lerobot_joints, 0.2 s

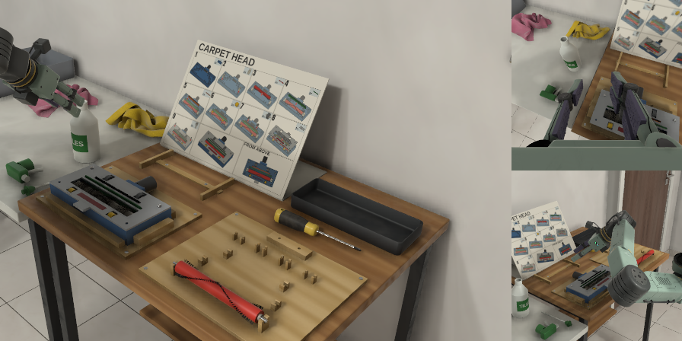R joints -63 109 59 137 101 87 -79, 669 -60 212, 73 0 -68, 0 -100 0, 46. Torso joints 602. Base. Camera -288 -826 706, 83 28 -48, 34 -94 4
{"j1.pos": -63.3, "j2.pos": 108.6, "j3.pos": 58.9, "j4.pos": 136.9, "j5.pos": 100.9, "j6.pos": 87.2, "j7.pos": -79.3, "grip.pos": 39, "t1.pos": 601.9, "forward.pos": 0.0, "left.pos": 0.0, "turn_left.pos": 0.0}

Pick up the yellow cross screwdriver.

{"j1.pos": -63.0, "j2.pos": 108.8, "j3.pos": 59.1, "j4.pos": 136.8, "j5.pos": 101.0, "j6.pos": 87.3, "j7.pos": -79.6, "grip.pos": 39, "t1.pos": 601.9, "forward.pos": -5.5, "left.pos": -25.9, "turn_left.pos": -2.6}
